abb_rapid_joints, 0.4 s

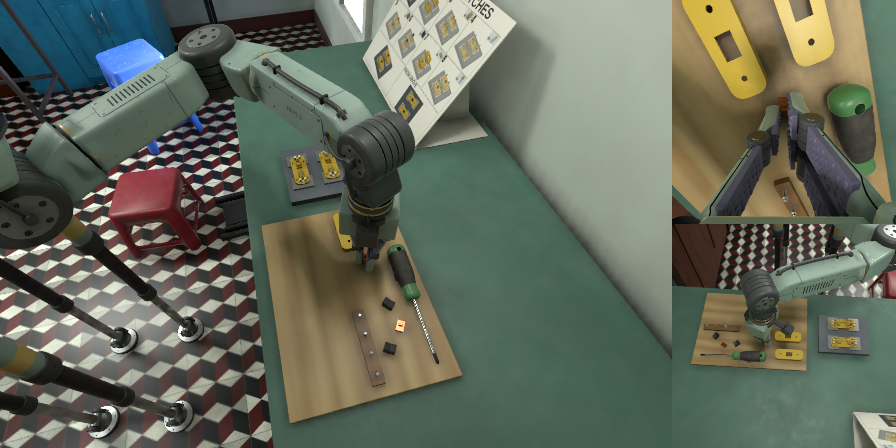R joints -45 97 84 102 -99 -95 47, 725 -59 34, 0 0 -100, 97 -25 0, 6. Torso joints 547. Camera 650 -358 552, 5 58 -81, 99 -11 -2
MoveAbsJ [-44.7,97.5,83.7,101.7,-98.5,-94.6,46.9], vmax, fine, tool0;
g_MoveTo 5.6;
Set_torso [547.2];

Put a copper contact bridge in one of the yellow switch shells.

MoveAbsJ [-44.6,97.8,83.1,101.5,-99.0,-95.1,46.9], vmax, fine, tool0;
g_MoveTo 0.3;
